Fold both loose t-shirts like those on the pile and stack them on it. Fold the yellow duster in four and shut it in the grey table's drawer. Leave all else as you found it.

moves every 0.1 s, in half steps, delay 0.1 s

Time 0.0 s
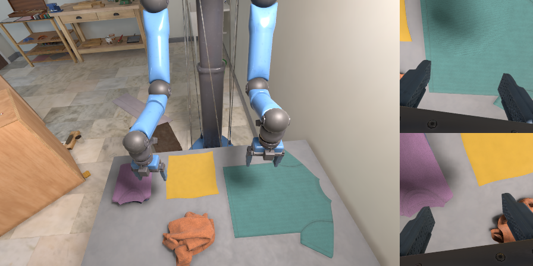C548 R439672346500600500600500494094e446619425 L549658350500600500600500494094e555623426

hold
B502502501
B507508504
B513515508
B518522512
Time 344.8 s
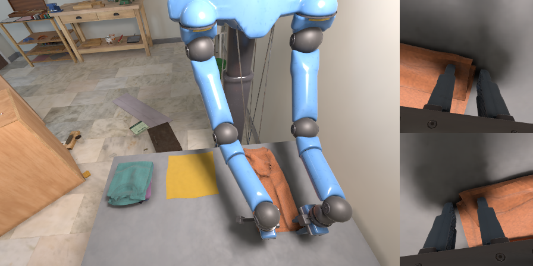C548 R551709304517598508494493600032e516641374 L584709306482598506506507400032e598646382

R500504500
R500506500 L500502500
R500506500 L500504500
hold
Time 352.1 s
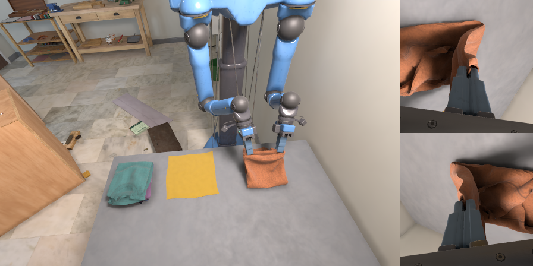C548 R545678377520584449495553585003e498671464 L579678379486584447504447415003e597672476

R500516527489500499500 L500514527489500499500
R501520534486500499500 L500520533486500499500
R501524537485500498500 L500524535484500501500
R500526535485500498500 L501524534484500501500
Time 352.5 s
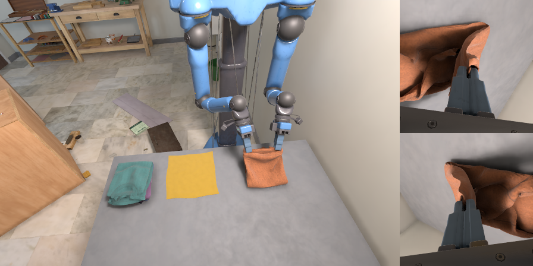C548 R546682383521578441495561579003e491672476 L579682385486578439504439421003e599672491

R500528533489500499500 L502528533487500501500
R501530531492500500500 L501532531490500501500
R501534528492500500500 L501534531492500500500
R501536528492500500500 L500534530493500498500
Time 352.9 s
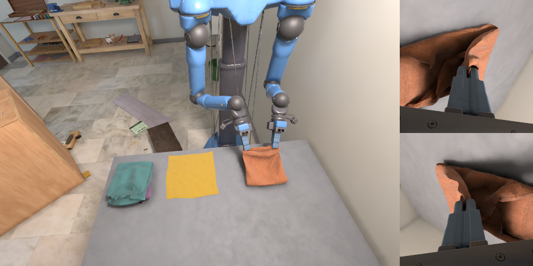C548 R546689390521573435496567574003e483672485 L579689392486573433504433426003e603669506

R500536530494500500500 L501536528494500500500
R500536527494500500500 L500538527493500501500
R500538524494500500500 L499538525
R500538524 L500538524497500500500
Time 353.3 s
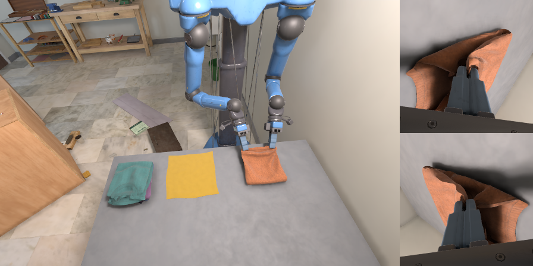C548 R546698397521570432496570571003e476670490 L579698399486570430504430429003e606666516

R499532520497500500500 L502530517497500500500
R501522513 L501522513
R500512506 L501512507
L500504503
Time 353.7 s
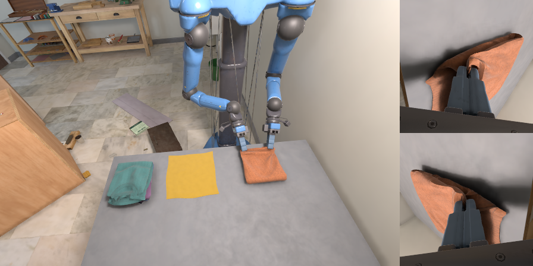C548 R546703399521569431496571570003e473669491 L579703401486570430504429429003e607664520

R500500500
hold
L500500500
R500500503 L500500503
R500500506 L500502506499500499500
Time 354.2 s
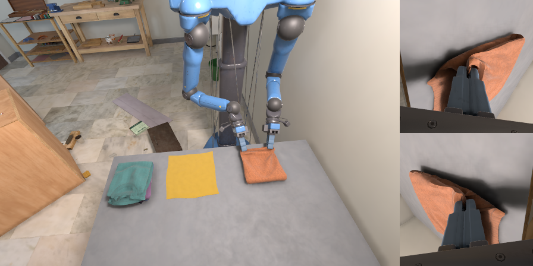C548 R546703399521570431496571570003e472669491 L579703401486570430504429429003e607664520

R500502508497500500500 L500502508497500500500
R501504510 L501504510497500500500
R500504508 L500504508497500500500
R498502507 L500502506
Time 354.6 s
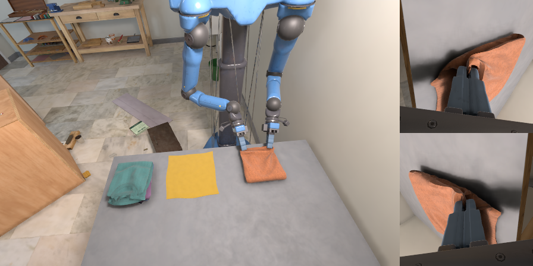C548 R546703401521569431496572570003e471669492 L579703403486568428504428431003e609663522

hold
hold
hold
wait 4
R502492493500500500527 L500492494499500499527
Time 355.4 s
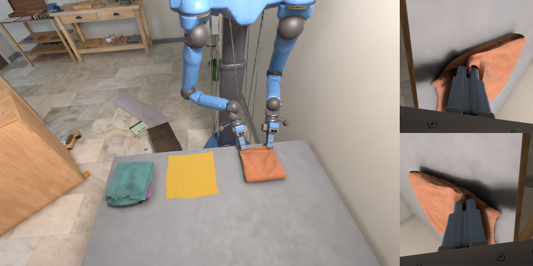C548 R545704402521569431496572570003e470669492 L579704403486568428504428431003e609662522

R502486487 L501486489
R500490492 L500490492500500500500
hold
hold
